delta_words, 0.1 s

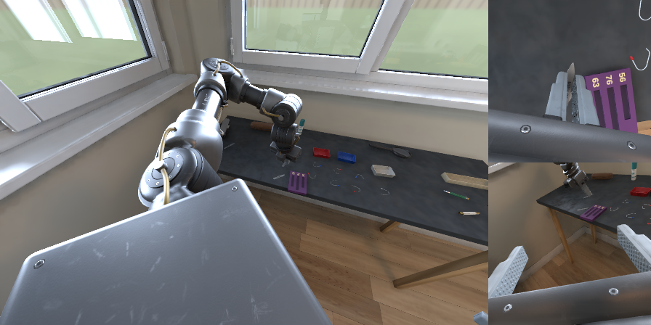R 411 339 37, -54 22 81, 83 4 55, 110. L 185 500 519, 25 92 31, 78 0 -63, 8. Camera 1328, 0 70 71, 100 0 0

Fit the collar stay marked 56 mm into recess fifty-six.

R right 0 L right 37 down 2 near 39 ccw 9 close 8
